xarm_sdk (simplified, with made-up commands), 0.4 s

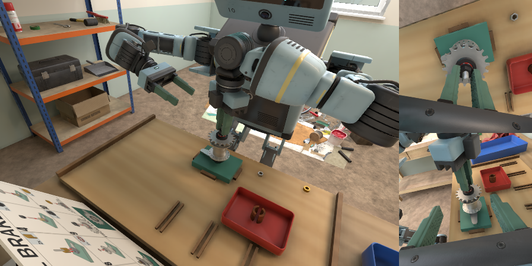R 415 -126 219, -2 94 -34, 100 2 1, 74. L 414 12 162, 0 0 -100, 50 87 0, 18. Base. Camera 874 200 495, -70 -40 -59, -53 84 6
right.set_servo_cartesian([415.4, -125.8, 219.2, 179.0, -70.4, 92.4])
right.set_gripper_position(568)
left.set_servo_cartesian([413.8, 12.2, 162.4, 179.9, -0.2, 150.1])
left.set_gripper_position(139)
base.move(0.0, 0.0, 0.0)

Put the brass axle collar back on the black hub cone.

right.set_servo_cartesian([415.5, -125.7, 219.1, 179.2, -70.4, 92.3])
left.set_servo_cartesian([413.8, 12.2, 162.1, 180.0, -0.4, 149.5])
left.set_gripper_position(263)
base.move(0.0, 0.1, 0.0)
